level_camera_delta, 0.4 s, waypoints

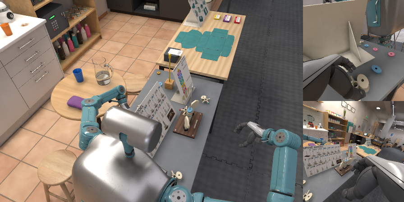R 366 871 612, -47 88 9, 3 -9 100, 58, tips 15 10 124, 24 83 125, 6 84 125. L -223 1213 995, -24 88 -40, -86 0 51, 64, tips 15 -7 124, 24 -86 126, 6 -86 125. Base. Camera 1988, -3 71 70, 100 4 0

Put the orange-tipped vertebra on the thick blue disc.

R500500500500500500501t499500500i500500500m500499500 L491530485500501500487t500491500i500507500m500509500 B500500500
